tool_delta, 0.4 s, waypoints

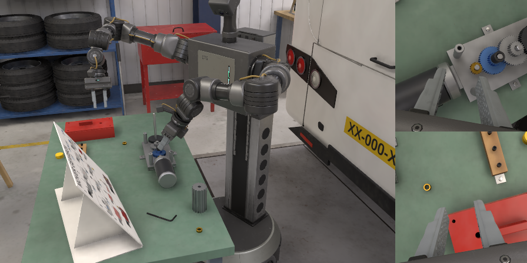R -431 627 1525, 8 91 -42, -98 0 -19, 33. L -132 674 1251, -49 85 21, 38 0 92, 39. Base. Camera 1633, 0 45 90, 100 1 0

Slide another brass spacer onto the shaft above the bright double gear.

R500500500 L416387436507500489500 B500500500
